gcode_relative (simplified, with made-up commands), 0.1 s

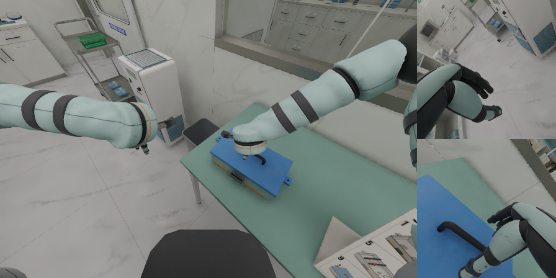R 440 -169 143, 4 -5 -100, 69 -72 6, 59, tips 13 -11 103, 13 86 105, 5 37 63. L 387 205 227, 0 0 -100, -64 -76 0, 24, tips 12 -21 105, 18 -57 105, 4 -57 105. Base. Head 0 44. Camera 141 1 581, 62 0 -78, 0 -100 0

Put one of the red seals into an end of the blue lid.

T1 G91 G1 X0.2 Y-0.2 Z11.8 A0.2 B0.0 C0.0 S44.5
T1 M100 (thumb) 0.0 7.9 0.5
T1 M100 (index) 0.1 -6.9 0.5
T2 G91 G1 X0.0 Y0.0 Z0.0 A0.0 B0.0 C0.0 S23.1
